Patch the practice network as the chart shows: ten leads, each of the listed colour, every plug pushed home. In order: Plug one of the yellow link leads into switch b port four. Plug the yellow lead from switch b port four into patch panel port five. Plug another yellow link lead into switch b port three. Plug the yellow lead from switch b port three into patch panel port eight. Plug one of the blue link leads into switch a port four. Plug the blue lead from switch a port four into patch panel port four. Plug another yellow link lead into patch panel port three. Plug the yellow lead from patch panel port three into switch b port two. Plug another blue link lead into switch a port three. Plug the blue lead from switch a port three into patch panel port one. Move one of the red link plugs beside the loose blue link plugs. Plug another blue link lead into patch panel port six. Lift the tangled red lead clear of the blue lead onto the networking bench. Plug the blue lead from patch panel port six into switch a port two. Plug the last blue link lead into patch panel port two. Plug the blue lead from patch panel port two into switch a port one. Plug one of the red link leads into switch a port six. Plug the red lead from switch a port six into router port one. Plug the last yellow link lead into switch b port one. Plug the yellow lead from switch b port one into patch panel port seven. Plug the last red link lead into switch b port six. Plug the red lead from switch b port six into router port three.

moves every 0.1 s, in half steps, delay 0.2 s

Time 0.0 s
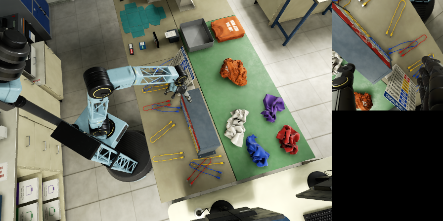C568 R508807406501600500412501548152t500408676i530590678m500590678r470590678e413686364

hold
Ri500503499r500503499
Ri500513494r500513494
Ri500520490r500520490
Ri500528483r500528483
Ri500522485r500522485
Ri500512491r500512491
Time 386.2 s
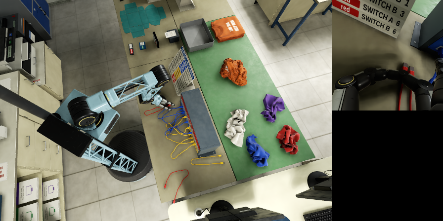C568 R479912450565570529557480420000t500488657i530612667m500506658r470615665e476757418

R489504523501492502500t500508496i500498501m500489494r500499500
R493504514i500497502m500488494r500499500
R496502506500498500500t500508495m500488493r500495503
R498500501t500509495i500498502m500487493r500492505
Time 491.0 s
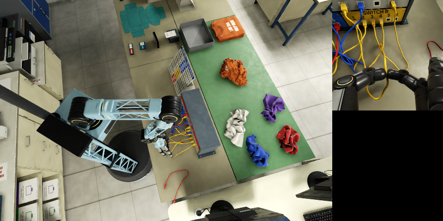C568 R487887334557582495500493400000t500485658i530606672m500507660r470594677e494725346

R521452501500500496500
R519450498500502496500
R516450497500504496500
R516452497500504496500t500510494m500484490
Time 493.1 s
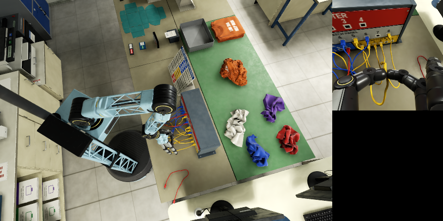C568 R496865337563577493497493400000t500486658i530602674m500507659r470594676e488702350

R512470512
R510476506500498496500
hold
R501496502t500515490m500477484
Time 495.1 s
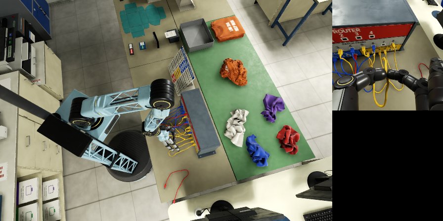C568 R500858341567574494499493400000t500486658i530607671m500507660r470595677e486696352

R509512454499516503500t500508495m500487492
R514514449499518503500
R512518446500520504500t500509495m500486492
R513522443500520504500m500487492
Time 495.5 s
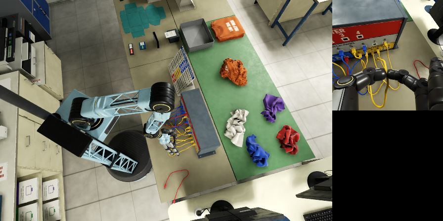C568 R502860331565575487488493401000t500486658i530607671m500507660r470595677e486697348

R514524445499520503500m500486492
R513528448499518503500t500511494m500483490
R514532449499516503500t500512493m500481488
R515534451500514504500t500514492m500479486
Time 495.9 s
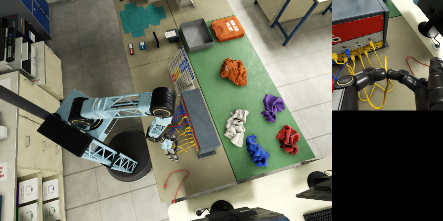C568 R505866320561577479475493403000t500486658i530607671m500507660r470595677e487700342

R514536454500514504500t500515490m500477484
R509542458499514503500t500517489m500474482e512536492
R505548464499512503500
R496552473500508504500
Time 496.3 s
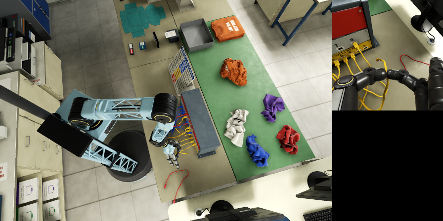C568 R508873310556578473466492406000t500486658i530607671m500507659r470595677e489706338

R488554484500506504500
R479556492
R474558501501502502500
R471556505501502502500t500514491m500479486r500498500
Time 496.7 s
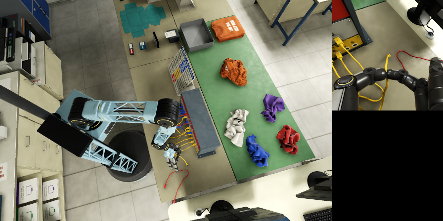C568 R506883306553579471462492408000t500486658i530607671m500507659r470595677e491714336

R469554508500500504500t500510494i500499501m500484490r500496501
R465552510t500508495m500488493
R466550512t500508496i500500499r500500501
R463548511501500502500i500502499m500487493r500502500
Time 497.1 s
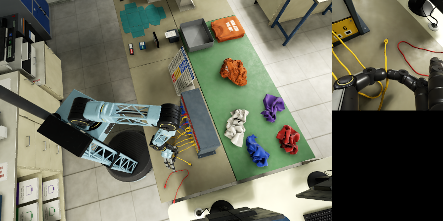C568 R500895307551581470461491408000t500486658i530606672m500507660r470592677e493726335

R461546512i500499500r500502499e506554513
R463542511499500503500i500496502e507552514
R466538512i500497501r500501499
R473530508i500496502
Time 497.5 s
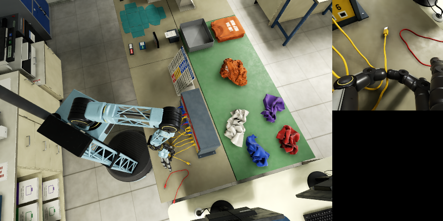C568 R493905309550581471462491408000t500486658i530605672m500507660r470593677e494738336

R480522505i500496502
R488514503i500495502
hold
Rt500510494i500497501m500485491
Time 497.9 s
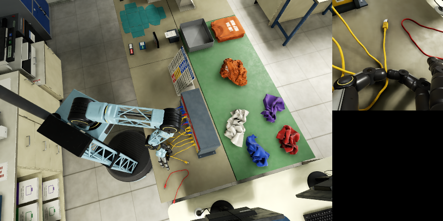C568 R488911311550581470462490408000t500486658i530600674m500507660r470594676e494746337

Rt500512493i500497501m500482489
Ri500498501m500481488r500501500
Rt500507495i500506497m500489492r500508496
Rt500498498i500520489m500503498r500509495
Rt500492500i500522487m500512500r500524485
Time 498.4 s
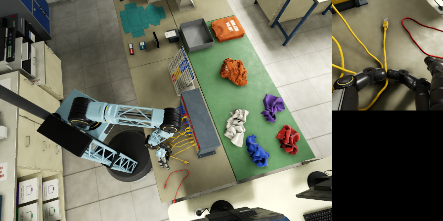C568 R488911311550581470462489408000t500486658i530595676m500507660r470596676e494747338

Rt500491501i500519487m500514501r500517489
Rt500492501i500513490m500512501r500515489
Rt500496500m500505500r500509492
Rt500499500m500501500r500507495
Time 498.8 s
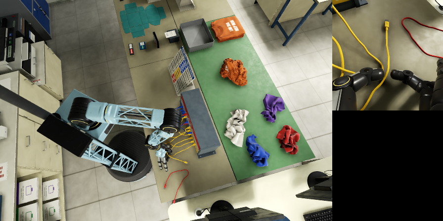C568 R488911311550581470462490408018t500478658i530621661m500520660r470618662e494747337

hold
hold
hold
hold
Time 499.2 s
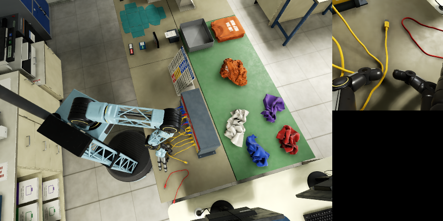C568 R488911311550581470462490408021t500477658i530624657m500521660r470625657e494747337

R500496500
R502486499r500501499
R508472498
R524464491496496495500
R545462483492490493500
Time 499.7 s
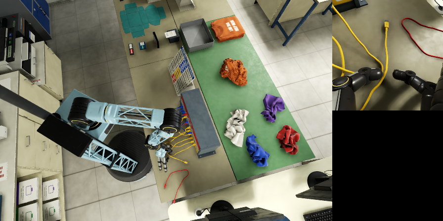C568 R488909311550581470462490408021t500477658i530624657m500521660r470624658e494744337

R566470476490484489500r500502498
R579478471491484485500
R580494469491486485500
R575502471492490488500
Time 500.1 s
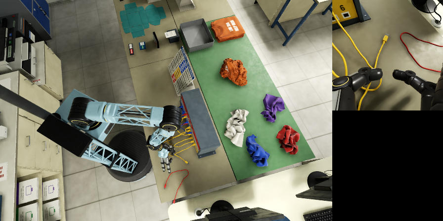C568 R498902307557577470468487406020t500477658i530624657m500521660r470623658e494740338

R563510479496494491500e501516502
R546510485
R523508493498498496500
hold
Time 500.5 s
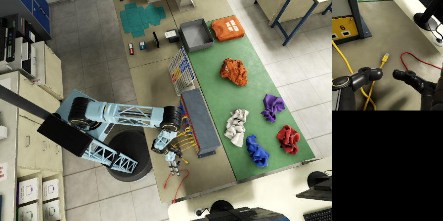C568 R513903302564571471473485405020t500477658i530624657m500521660r470623659e494743338

hold
hold
R500500500
R500500500500502500500
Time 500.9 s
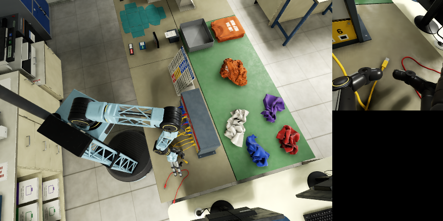C568 R515903301565570471473485405020t500477658i530624657m500521660r470623659e494743338

R499500503500510500500
R501500506500520500500
R504500509500528500500
R505498511500532500500
R503498512500534500500
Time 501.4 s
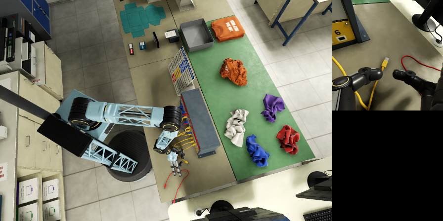C568 R515903302563570467467485407020t500477658i530624657m500521660r470623659e495743340

R503500512500532500500
R502500510498528501500
R502500508498522501500
hold
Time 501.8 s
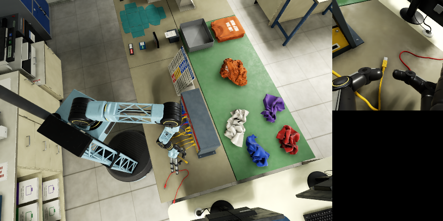C568 R516903304554570454447486416020t500477658i530625657m500521660r470623659e495741345

hold
hold
hold
R509516491
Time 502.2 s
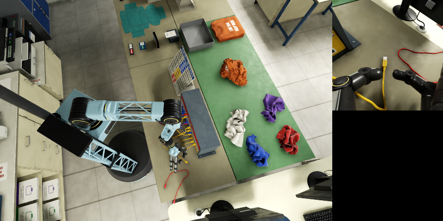C568 R516903304549570448439485422020t500477658i530625657m500521660r470623659e495741348

R519532484
R522542481
R520540486
R510534493
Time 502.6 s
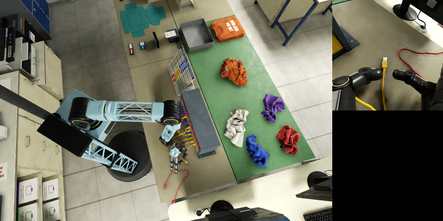C568 R518906303549570448439485422020t500477658i530625657m500521660r470623659e495744347

R505524497
R502514499
hold
hold
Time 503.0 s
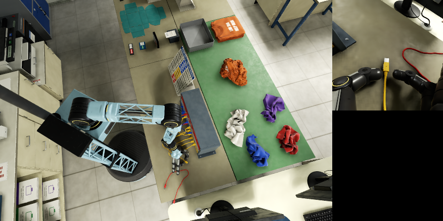C568 R520914301549570448439485422020t500477658i530625657m500521660r470623659e495751346

Rt500499501r500502498
Rt500503501m500496500
Rt500504501m500495500
R499502498
Rt500503500m500495500
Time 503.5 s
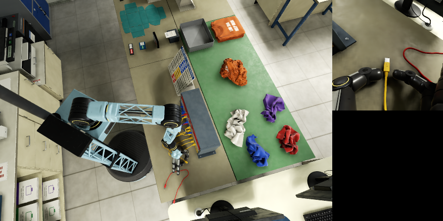C568 R521914301550570448439485422017t500479657i530625657m500519660r470623659e495751346

Rt500503500m500495500
Rt500503500m500495500
Rt500503500m500495500
Rt500502499i500499501m500495498r500501499
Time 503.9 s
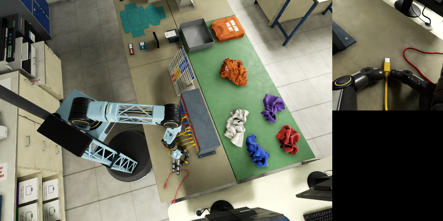C568 R521914301549570448439485422008t500482657i530625657m500514660r470623659e495751346

Rt500503498i500497502m500493496r500499500
Rt500504498i500496503m500492496r500498501
Ri500496504m500492496r500498502
Rt500505498i500493505m500491496r500498502
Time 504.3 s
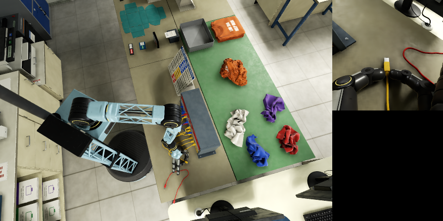C568 R521914301549570448439485422007t500483658i530622659m500513660r470621660e495751346

hold
Rt500506497i500495504m500490494r500497502
R497490504t500507497i500497503m500489494r500497503
R494474505
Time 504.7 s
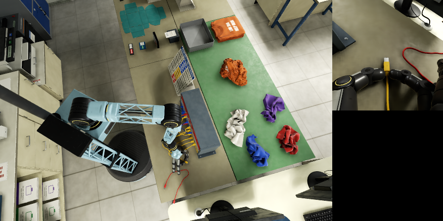C568 R521914301549570448439485422006t500483658i530615664m500512661r470621660e495751346

R487454510t500508496i500497502m500487493r500495504
R477442517i500499500r500495504
R481450516t500509495i500497502m500486492r500493505
R491474509i500493504m500485491r500493505
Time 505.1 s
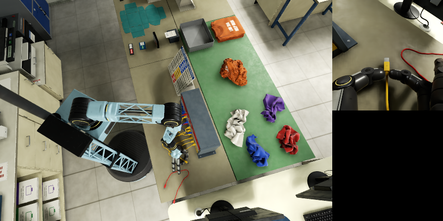C568 R519909302549570448439485422006t500483658i530613667m500512660r470617663e495746346

Rt500510494i500492505m500484491
Rt500509495i500492504m500487492r500494504
Ri500493504r500495503
Ri500504498r500503497
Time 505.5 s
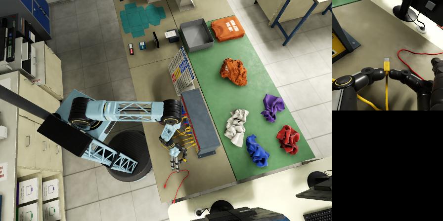C568 R517903304549570448439485422006t500483658i530605671m500512661r470609669e495740347

Ri500515490r500512491
Ri500515490r500515489
Ri500515489r500514489
Ri500512491r500510492
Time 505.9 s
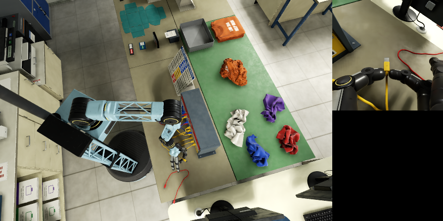C568 R517903304549570448439485422006t500483658i530608670m500512661r470611668e495740347

Ri500509492
hold
Ri500503497
hold
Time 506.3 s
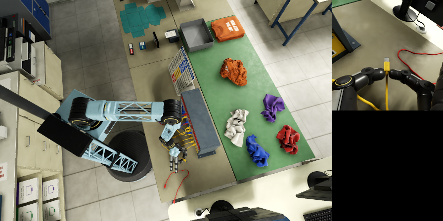C568 R517903304549570448439485422006t500483658i530624658m500512661r470626656e495740347

hold
R496482506502490499500
R491464513502480499500
R488450517504474498500
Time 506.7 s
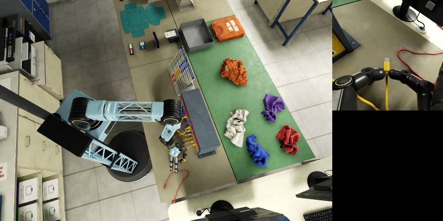C568 R517903304550570449440485422006t500483658i530625657m500512661r470626655e495739347

R488450521504470498500
R492454526504468498500
R494464529504468500500
R497472535504470500500
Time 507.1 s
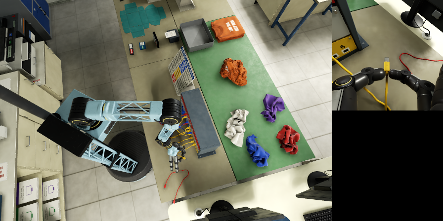C568 R515893308559570460456487411006t500483658i530625657m500512661r470626655e494730345

R496478537504468500500
R499484540504468498500e499490503
R500488542504468498500
R501490544504468500500
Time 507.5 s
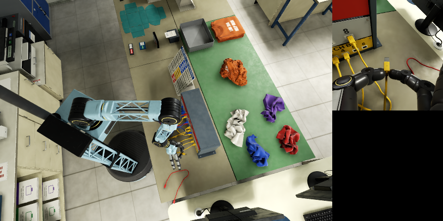C568 R514887316566571476476489403006t500483658i530625656m500512661r470626655e494726344

R500490542504468500500
R502490541504468500500
R503492543503470501500
R510496550503470501500
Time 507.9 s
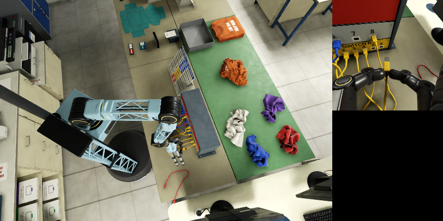C568 R514885325569572493498491400006t500483658i530625656m500512661r470626655e493724344

R521502554503472501500
R543512553503480501500
R559518545e502506528
R557516533e502504528
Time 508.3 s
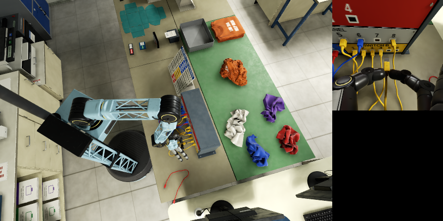C568 R517885335569572507518493402006t500483658i530625656m500512661r470626655e493724347

R547508520
R527502510
hold
hold
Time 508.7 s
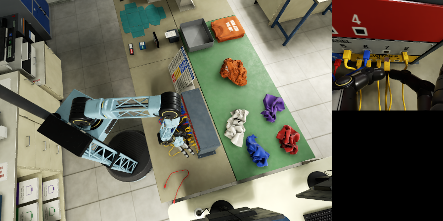C568 R528888342569572509520493402006t500483658i530625656m500512661r470626655e494724351

hold
hold
R502500499501500497500
R504500500
R507500501501500497500
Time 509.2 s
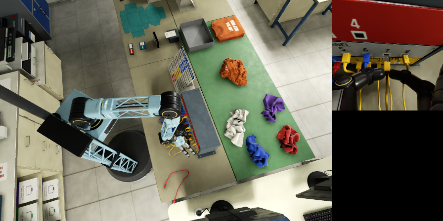C568 R528888342569572509520493402006t500483658i530625656m500512661r470626655e494724351

R508500503502500499500
R505500502
R507500501
R508498503503500501500
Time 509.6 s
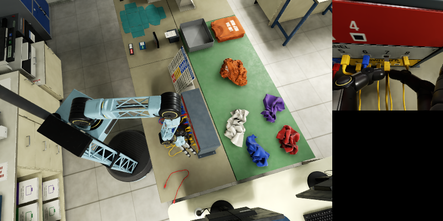C568 R530888342570571510520494402006t500483658i530625656m500512661r470626655e494725350

R508500503504500500500
hold
hold
hold
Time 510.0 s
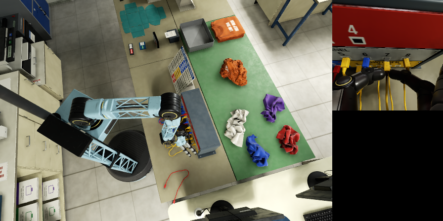C568 R531888342569571511520496402006t500483658i530625656m500512660r470626655e494725349

R506500499503500501500
R509500500505500502500
R512500501
R512500503
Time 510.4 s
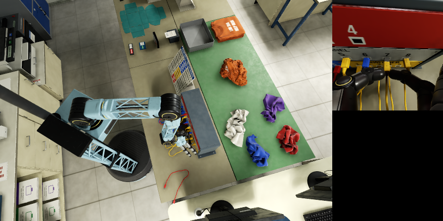C568 R531888342569571512520497402006t500483658i530625656m500512660r470626655e494725347

hold
hold
hold
R510502502502500499500
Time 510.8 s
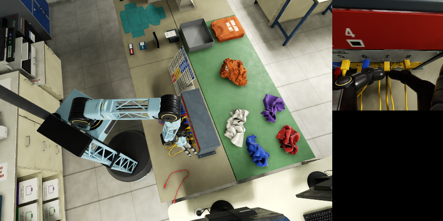C568 R532888343569571513520499402006t500483658i530625656m500512660r470626655e494724347

R515502504
R520504504
R522504505
hold
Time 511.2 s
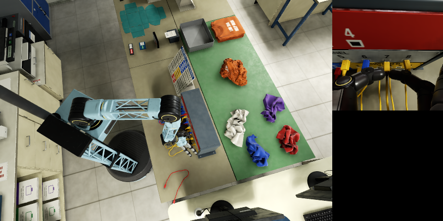C568 R532888343569571514520499402006t500483658i530625656m500513660r470626655e494725346

hold
hold
R521500503
R523500502
hold
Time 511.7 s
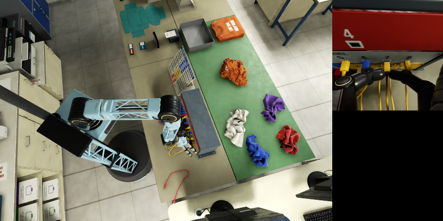C568 R533888343569571514520499402007t500482658i530625656m500513659r470626655e494725346

R517502503
hold
R515502504500502500500
hold
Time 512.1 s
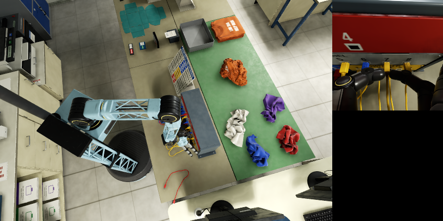C568 R534888343569571514521500402007t500483658i530625656m500513660r470626655e494724346

Rt500507497i500502498m500490495
R507502501t500502499i500501499m500496498
R499500498500500500500t500499500i500501500m500500501
R496502497m500501500
R495500498t500499500
R482494495t500498500i500499502m500502500
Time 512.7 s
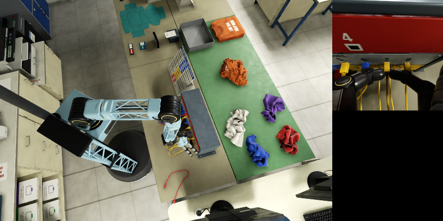C568 R534888343568571515521500402007t500482658i530625657m500513660r470626655e493724345

R465486488t500496500i500498503m500504500
R442476472497504499500t500495500i500499501m500507500r500499501e497484495
R428468459497510499500t500497500i500501500e496480491
R423464444496518500500i500501499
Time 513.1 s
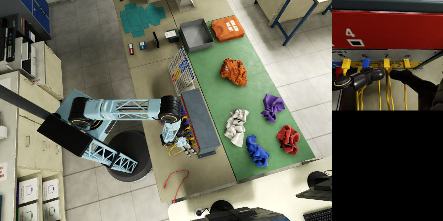C568 R530887342568572514521500402011t500480658i530625657m500515660r470626655e493723344

R426466429496524500500r500499501
R434468416493532499500
R444474409493538499500e496486478
R452484403494546501500e497492479
